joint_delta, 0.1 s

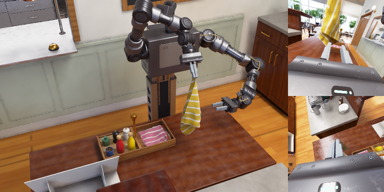R joints 152 2 -119 112 -65 3 22, 554 -72 463, 76 -10 -65, -14 -99 0, 2. L joints 52 49 -82 97 3 43 60, 502 110 172, 4 -99 12, -100 -4 0, 31. Torso joints 767. Base. Camera 1733 -713 1272, -78 24 -57, 32 95 -4

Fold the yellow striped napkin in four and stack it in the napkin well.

R500517502517513483477502 L500500500500500499500500 B500500500
